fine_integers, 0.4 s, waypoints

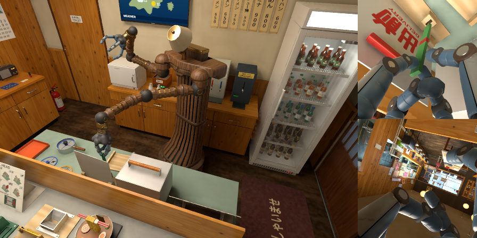R 526 -428 793, 90 0 -43, 16 93 34, 0, tips 0 34 122, 74 0 179, 0 32 179, -75 0 179. L 960 149 281, 24 12 -96, -86 -43 -26, 0, tips 0 32 179, 11 0 180, 0 26 113, -11 0 180. Base. Camera 1226 1192 1319, -56 -58 -60, -73 68 3
52614,-42765,79303,3870,19823,2479,0,0,3425,12218,7436,-23,17885,17,3239,17905,-7499,-2,17888,96018,14907,28074,-24752,15264,-2065,0,0,3244,17869,1094,33,17984,-1,2588,11320,-1127,17,17978,0,0,0

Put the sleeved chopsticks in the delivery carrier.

52602,-42767,79311,3877,19835,2486,0,0,3368,12187,7380,3,17887,17,3266,17855,-7498,0,17888,95092,15779,29255,-24755,15260,-2057,0,0,3280,17919,-399,34,17093,-1,2614,11404,446,-14,17088,-14,11,0
